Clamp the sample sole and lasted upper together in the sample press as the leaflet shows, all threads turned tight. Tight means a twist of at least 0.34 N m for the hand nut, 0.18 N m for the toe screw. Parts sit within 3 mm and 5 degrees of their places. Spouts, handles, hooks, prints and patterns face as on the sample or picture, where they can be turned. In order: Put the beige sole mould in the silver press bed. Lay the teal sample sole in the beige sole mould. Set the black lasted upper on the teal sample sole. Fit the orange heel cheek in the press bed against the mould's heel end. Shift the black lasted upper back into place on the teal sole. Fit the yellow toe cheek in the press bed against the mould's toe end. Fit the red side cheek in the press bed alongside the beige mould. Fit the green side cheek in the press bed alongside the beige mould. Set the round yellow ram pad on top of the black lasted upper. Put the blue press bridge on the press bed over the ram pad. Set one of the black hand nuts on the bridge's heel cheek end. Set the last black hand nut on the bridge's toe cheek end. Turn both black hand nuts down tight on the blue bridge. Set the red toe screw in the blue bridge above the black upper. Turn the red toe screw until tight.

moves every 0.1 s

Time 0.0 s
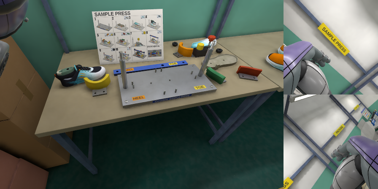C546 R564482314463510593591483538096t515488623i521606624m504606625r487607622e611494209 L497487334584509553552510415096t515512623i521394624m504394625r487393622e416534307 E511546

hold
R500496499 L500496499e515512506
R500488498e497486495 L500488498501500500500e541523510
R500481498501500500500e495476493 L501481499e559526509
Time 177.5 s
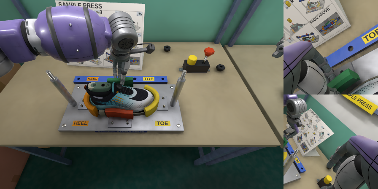C554 R573547305481594528445466576039t515520624i521574625m504574625r488574622e620530207 L476601342487594469518471406013t513477627i521449623m505449622r488449619e420538301 E500554

R500500500 L500499500
hold
hold
hold
L500502500501500500500
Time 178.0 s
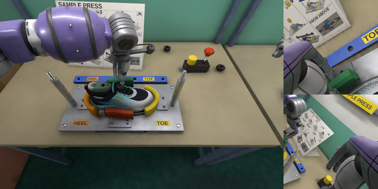C554 R573547305481594528445466577039t515520624i521574625m504574625r488574622e620530207 L476601342487594469518471406013t513477627i521449623m505449622r488449619e419538301 E500554

L500506499503500499500
L501508499503500499500
L501507499502500499500
L501506500
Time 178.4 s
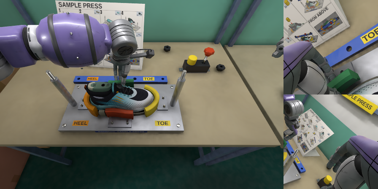C554 R573547305480594528445466577039t515520624i521574625m504574625r488574622e620530207 L477605342488595472518474405013t513477627i521449623m505449622r488449619e419540300 E500554

L500506500
L499506499
L500506498
L500505499
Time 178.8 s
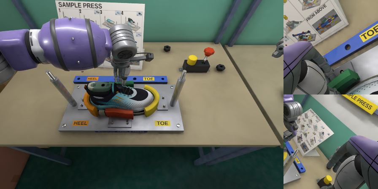C554 R573547305481594528445466576039t515520624i521574625m504574625r488574622e620530207 L477607342488595472518474405013t513477627i521449623m505449622r488449619e419542300 E500554

L500504500
L500503500
hold
hold
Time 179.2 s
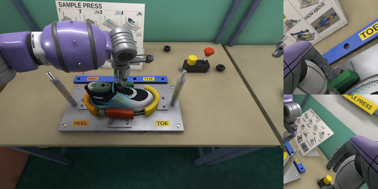C554 R573547305481594528445466576039t515520624i521574625m504574625r488574622e620530207 L476608342488595472518474405013t513477627i521449623m505449622r488449619e419542300 E500554

Lt499494499
Lt500496499i500502499m500501499
Lt500498500i500501500m500501500r500501500
Lt500499500i500499500m500499500r500499500
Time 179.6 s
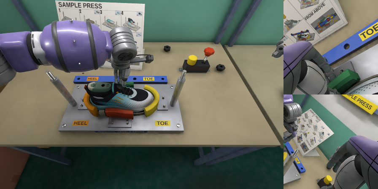C554 R573547305481594528445466576039t515520624i521574625m504574625r488574622e620530207 L476608342488595472518474405015t513479627i521448623m505449622r488449619e419542300 E500554

Lt500501500i500499500m500498500r500498500
Lt500501500i500498500m500498500r500497500
Lt500502499i500497500m500497500r500497500
Lt501504499i500493501m500493501r500493501
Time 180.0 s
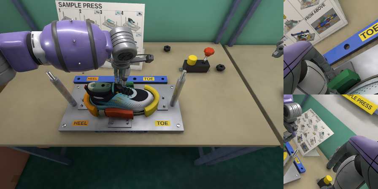C554 R573547305481594528445466576039t515520624i521574625m504574625r488574622e620530207 L476608342488595472518475405019t513479626i521445623m505446622r488446619e419542300 E500554

Lt501505498i500486502m500486503r500486502
Lt502504498i500486502m499485503r499485502
Lt502502498i500490501m499489502r499489502
Lt502500498i500495500r500494501
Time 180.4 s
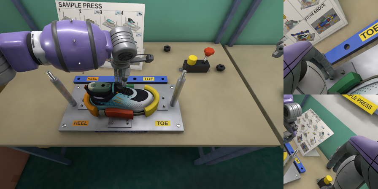C554 R573547305481594528445466577039t515520624i521574625m504574625r488574622e620530207 L476608342488595472518474405036t515481624i521430625m504430625r487430621e419542300 E500554

Lt501499499m500497500
R500501502t500496500i500504500m500504500r500504500 L500498500i500498500
R499504507t500490500i500509500m500510500r500509500 L501493502t500498501m500499500
R497509515499501500500t500485500i500514500m500514500r500514500 L502485504
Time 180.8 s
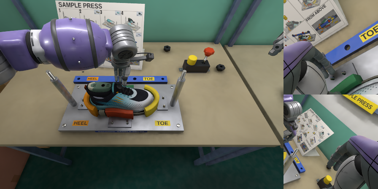C554 R573548307480594528445466577051t515514624i521580625m504580625r488581622e620530208 L477606342488595472518475405037t516480623i521428625m504428625r488428622e419542300 E500554

R495516528498501500500t500483500i500516500m500517500r500517500 L503473506
R493521538497501499500i500512500 L500464505502501500500t499499501e497480501
R491525545497502499500t500493500 L491461498508505500500e481477494
R491526547498502499500 L481465488512509500500
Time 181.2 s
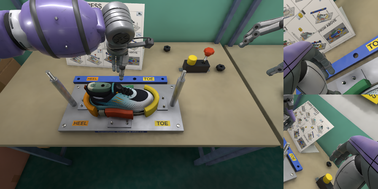C554 R569557322482595524447470579080t515499625i521594625m504595625r488595622e622528223 L475592343487597480513482403036t515479625i521428625m504428625r488428622e416535300 E500554

R490527547498502500500 L474472482515511499500
R491526547498502500500 L472476480515512499500
R491528549498502500500 L469478480515513498500
R492527548498502499500 L467476481514513497500
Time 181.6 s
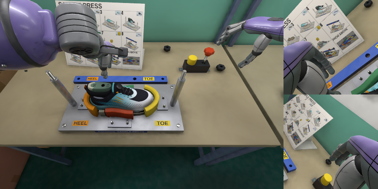C554 R566568341482596521448473581081t515498625i521595625m504595625r488595622e621531243 L463582336488599504496503400035t515478625i521428625m504428625r488428622e398531289 E500554

R491527549498502499500e486507550 L461472482513514496500
R491526548497502499500 L458470483511515495500
R491526549496502498500 L454469481509516495500
R491527549495502497500 L453470478507516495500
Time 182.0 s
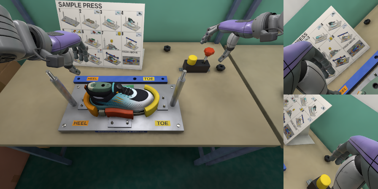C554 R562579361484597515450478584081t515498625i521595625m504595625r488595622e614534264 L446570329496598521475519405035t515478625i521428625m504428625r488428622e378529262 E500554

R491527549494502497500 L454470475504515496500
R492528547494502497500 L456471471502514496500
R493529541494501497500 L459471468502514495500
R494529532496501497500e467510533 L461471466503514494500e500510429
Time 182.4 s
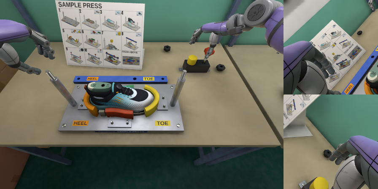C554 R559591378488599506450488586081t515498625i521595625m504595625r488595622e600539283 L429558317507597525458526413035t515478625i521428625m504428625r488428622e370529229 E500554

R497526518e479508519 L463471464504513493500e506514436
R500518507500501499500 L469474466504512494500
L479481474503510495500
R500504500 L486488483501507497500
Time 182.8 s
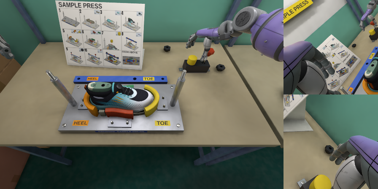C554 R558597381489599505451490587081t515498625i521595625m504595625r488595622e594542288 L419548305518594530447535422035t515478625i521428625m504428625r488428622e373535208 E500554

L493495493
L498499498499501499500
L500500500
hold
R500501500t500503500i500496500m500496500r500496500
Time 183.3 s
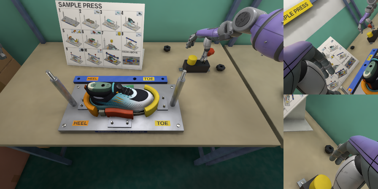C554 R558598381489599506451490587081t515498625i521595625m504595625r488595622e595542288 L418547303520594529447535423035t515478625i521428625m504428625r488428622e373535206 E500554

R500506500t500508500i500491500m500491500r500491500
R500512500500499500500t500511500i500488500m500488500r500488500
R500518501t500510500i500489500m500488500r500488500
R500520501t500510500i500488500m500488500r500488500
